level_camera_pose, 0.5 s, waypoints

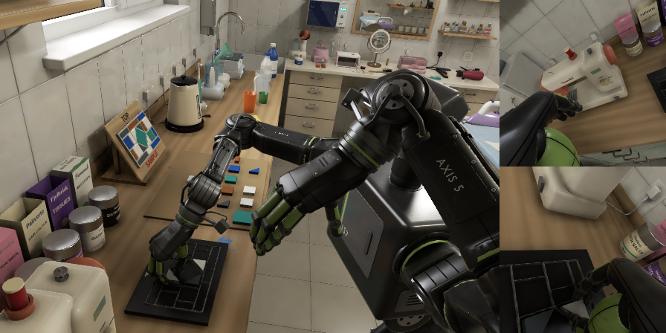R -142 692 684, 1 100 0, -79 1 -62, 15, tips 15 31 124, 24 60 125, 6 62 125, -10 42 56, -22 41 51. L 93 341 431, 0 100 0, 98 0 20, 96, tips 15 12 123, 21 -106 124, 4 -106 125, -13 -107 122, -28 -104 102. Base. Camera 725, 4 48 87, 100 -7 0
R465673421501600500421501438015t500500500i500500500m500500500r500500500l500500500 L523585358500600500598500520096t500500500i500500500m500500500r500500500l500500500 B500500500

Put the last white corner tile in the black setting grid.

R464673421500600500421501438024t500495500i500504500m500504500r500500501l501500501
